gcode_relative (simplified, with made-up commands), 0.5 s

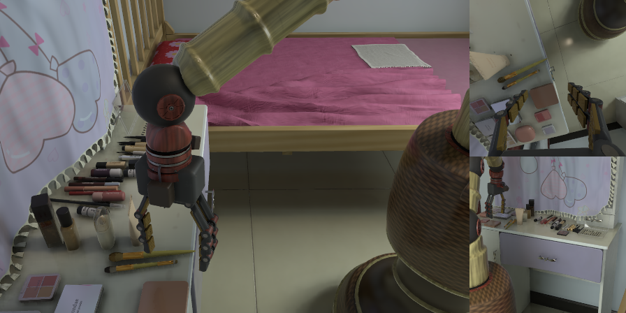R 302 706 88, -5 7 -100, -87 -49 1, 90. Camera -75 952 607, 56 -57 -59, -72 -70 0

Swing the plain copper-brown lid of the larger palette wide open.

G91 G1 X-24.2 Y60.7 Z-6.3 A0.5 B-0.2 C14.0 S90.5
